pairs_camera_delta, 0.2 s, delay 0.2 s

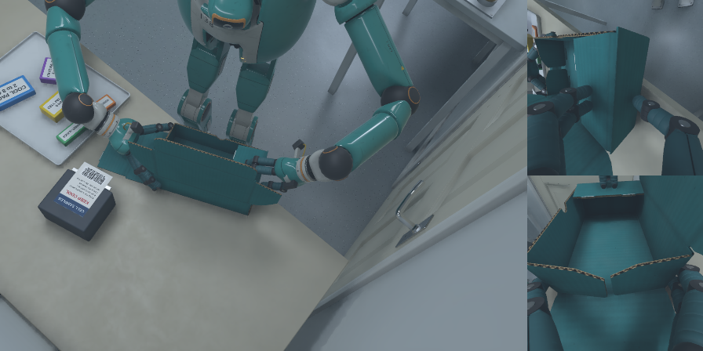R -246 -42 1188, 74 47 48, -25 85 -46, 126, tips 0 -91 136, 12 77 144, -12 77 145. L -16 9 1169, -73 15 67, 64 49 59, 52, tips 0 32 146, 12 -37 146, -12 -38 147. Base. Camera 1963, 17 -42 -89

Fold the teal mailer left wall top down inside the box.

R: position x=+1 y=+1 z=+3 rotation rx=+0.2 ry=-0.1 rz=-0.3 grip=-1 thumb thumb_x=+0 thumb_y=+15 thumb_z=+8 index index_x=+0 index_y=-11 index_z=+4 middle middle_x=+0 middle_y=-13 middle_z=+5 | L: position x=-12 y=+6 z=+18 rotation rx=-5.8 ry=+19.7 rz=-9.8 grip=-5 thumb thumb_x=+0 thumb_y=-5 thumb_z=+0 index index_x=+0 index_y=+2 index_z=+0 middle middle_x=+0 middle_y=+3 middle_z=+0 | base forward=+0 left=+0 turn_left=+0.0
